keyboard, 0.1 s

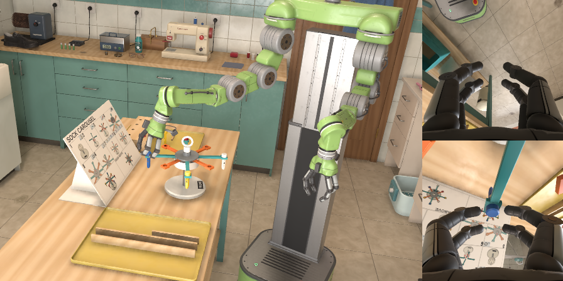R -211 791 1516, -37 92 -15, 34 -2 -94, 36, tips 18 -25 130, 18 26 131, -18 25 130, -18 -24 130. L 438 807 1323, 0 100 0, 69 0 -72, 35, tips 18 26 147, 18 -25 147, -18 -26 147, -18 26 147. Base. Camera 1809, 3 43 90, 100 -7 0

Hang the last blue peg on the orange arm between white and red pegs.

R> r4 x1
